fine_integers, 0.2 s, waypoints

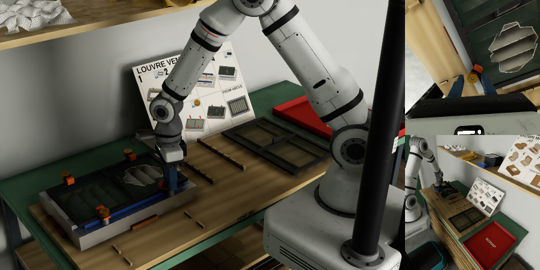R 461 231 102, 1 0 -100, 93 -38 1, 40. Camera -490 947 886, 66 -58 -48, -66 -75 -1
46111,23113,10231,26018,17513,50,4000

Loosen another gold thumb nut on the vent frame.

46123,23115,10208,21116,23203,66,4000
